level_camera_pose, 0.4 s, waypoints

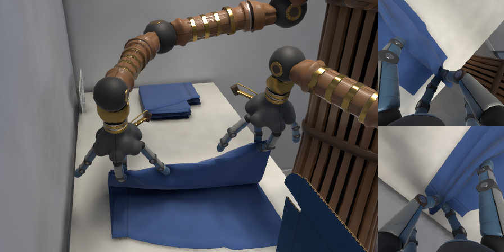R -183 618 827, -2 97 23, 7 23 -97, 1, tips 0 -10 179, 124 0 174, 0 11 177, -126 0 173. L 207 542 870, -7 95 31, -22 -31 92, 0, tips 0 9 179, 116 0 177, 1 -11 178, -115 0 177. Base. Camera 740, 0 49 87, 100 -1 0
R454655457498597523507523403001t500500500i500500500m500500500r500500500 L552635468493595531478469592000t500500500i500500500m500500500r500500500 B500500500

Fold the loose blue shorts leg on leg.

R455658452499597525500525403000t500529478i506500496m500463470r497500498 L554642458492593536478463590001t500470477m499540468
